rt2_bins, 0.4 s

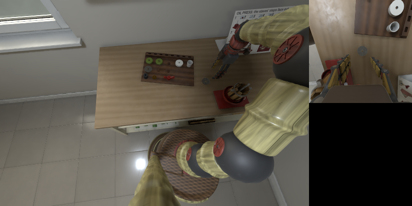R 574 -72 140, -1 0 -100, 97 25 -1, 70. Base. Camera 32 204 779, 35 8 -93, 23 -97 0

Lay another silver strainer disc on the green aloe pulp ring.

0 133 135 76 129 129 128 120 128 128 128
